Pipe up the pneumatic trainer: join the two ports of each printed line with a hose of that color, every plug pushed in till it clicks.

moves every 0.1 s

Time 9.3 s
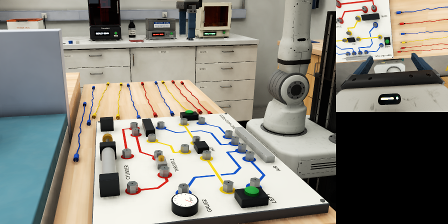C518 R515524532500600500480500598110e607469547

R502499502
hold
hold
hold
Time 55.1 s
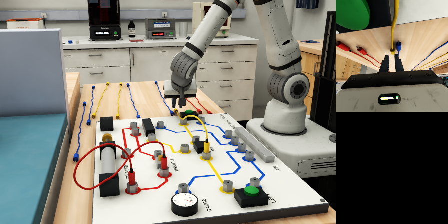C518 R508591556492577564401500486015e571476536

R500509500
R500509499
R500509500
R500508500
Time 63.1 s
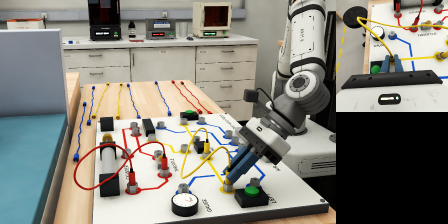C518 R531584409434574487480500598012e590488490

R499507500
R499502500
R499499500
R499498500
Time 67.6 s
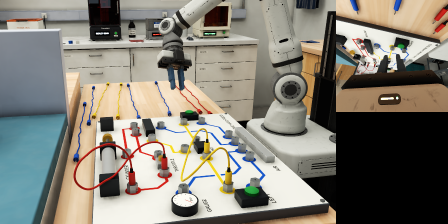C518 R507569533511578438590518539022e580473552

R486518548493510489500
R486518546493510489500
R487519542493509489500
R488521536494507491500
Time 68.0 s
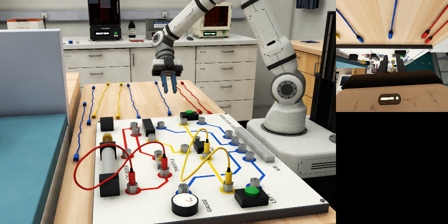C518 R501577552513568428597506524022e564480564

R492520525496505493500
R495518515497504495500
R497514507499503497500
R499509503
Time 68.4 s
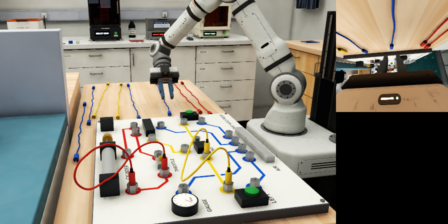C518 R499583558514564425598501519022e556487571

R500504500500500500500
hold
R500500500
hold
hold
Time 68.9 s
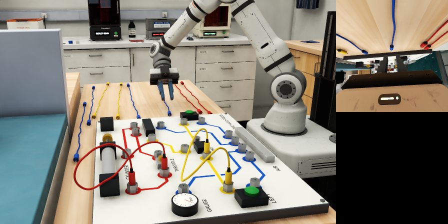C518 R499584558514564425598501519022e555487572

hold
R501504494500502500500
R502508487500505500500
R504512480500507500500
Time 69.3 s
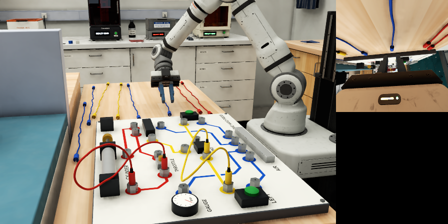C518 R500587555510564424599501514022e555487571

R504516478500507500500
R503517484500505500500
R501516492500503500500
R501513497
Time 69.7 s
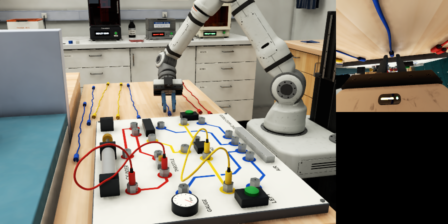C518 R501594549505564423600501508022e555487569

R500510499
R500506500
hold
R500502501
R500502501500500500478
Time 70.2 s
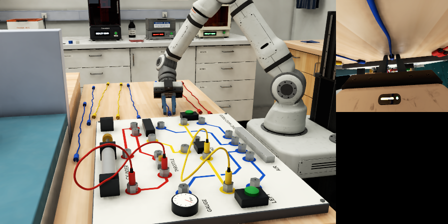C518 R501595548505564423600501508022e553488570

hold
hold
hold
hold
hold
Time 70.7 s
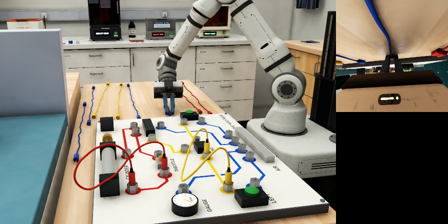C518 R501595549505563423600501508012e553488570

R500498499502500500500
R501492498502500501500
R504481494503498503500
R507473489504496504500
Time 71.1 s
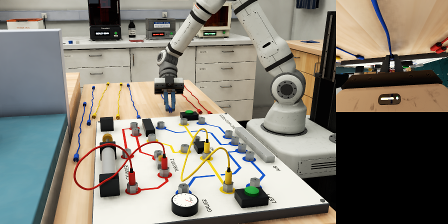C518 R502590547505566425599503510012e557485568

R510468481507493507500
R514466475509491509500
R518469469511490511500
R520473464512489512500
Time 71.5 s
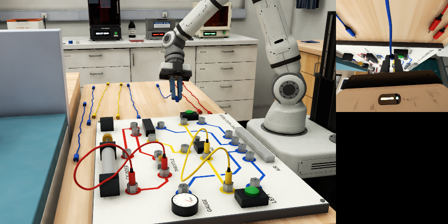C518 R508577535504577437596515524012e574475556

R522477461512488512500
R522481460512488512500
R522484459512488512500
R522485457512489512500
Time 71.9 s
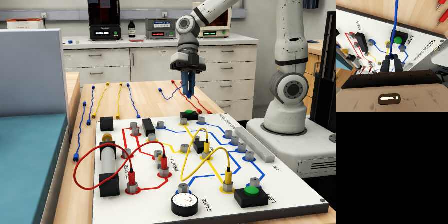C518 R517570520500587451588524542012e595470547

R523485457512489512500
R523485457512488512500
R522486457511488512500
R522486457511488512500
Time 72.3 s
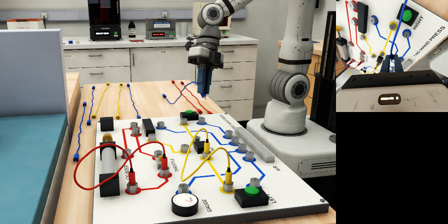C518 R528563499488594468572530563012e611469549

R522485457512489512500
R521485457512489512500
R521486456512488512500
R522487456512488512500
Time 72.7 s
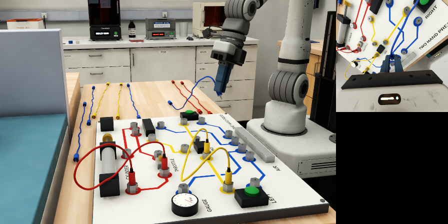C518 R537557480475595483554528579012e613470553

R522489456512488512500
R522493456513487513500
R521501457514487514500
R519509459514486514500
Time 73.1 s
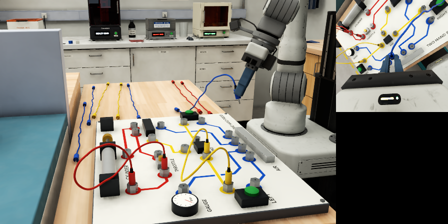C518 R546555462458591496533519592012e606469546

R516519463514486514500
R514528468513487513500
R510534475511489512500
R506536482509491510500
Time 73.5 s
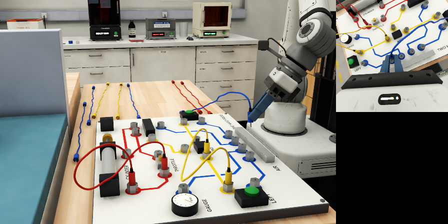C518 R551568449441581503513506599012e602471527

R503532489507493507500
R500526494505495504500
R499517498
R499510499501499501500
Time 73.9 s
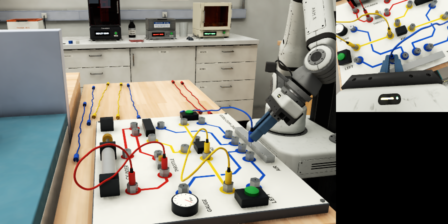C518 R552577446437577504507500600012e601474516

hold
hold
hold
hold
hold
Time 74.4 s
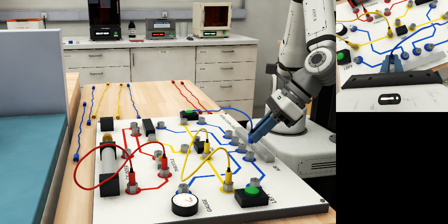C518 R552578446436577504507500600012e601475515

R500503501
R500506501
R500507500
R500507500
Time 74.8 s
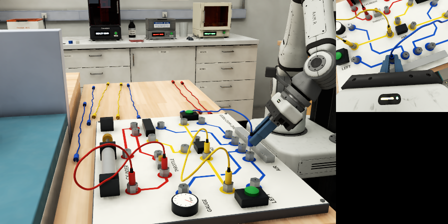C518 R552580446436577505507500600012e601475514

R500506500
R500506500
R500505500
R500504501
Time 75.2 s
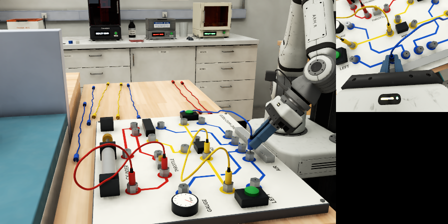C518 R552582446436577504507500600012e601476512

hold
hold
R500506501
R500510501
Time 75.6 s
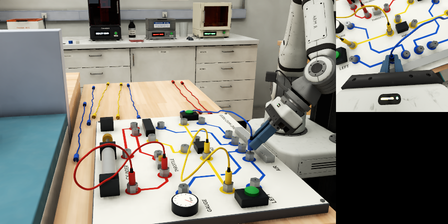C518 R552583446436576504507501600012e601476512

R499513501
R499514501
R499515501
R499515501
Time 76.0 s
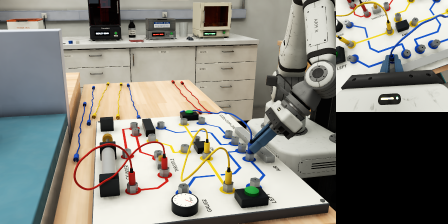C518 R552585446435576504507501600012e601476510

hold
hold
R499509501
R499505501
R499502501
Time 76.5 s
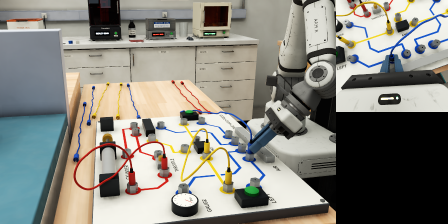C518 R552585446435576504507500600012e601476510

R500499501
R500498501
hold
hold
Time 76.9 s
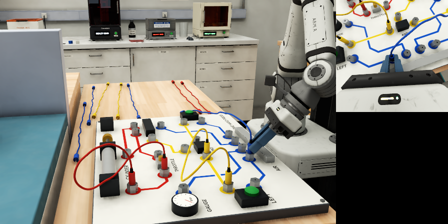C518 R552585446436577504507500600012e600476511

R500499501500500500510
R500500501
hold
hold
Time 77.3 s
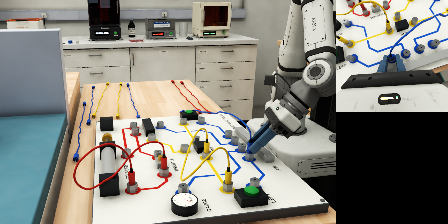C518 R552585447436577504507500600022e600476511

R502497499
R506493499
R511486499501499499500
R515478499502498498500
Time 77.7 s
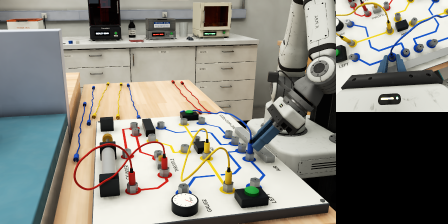C518 R554582446437577504506500600022e602475513

R515468500503495497500
R512460502505492496500
R506458506508488495500
R500461510510484493500
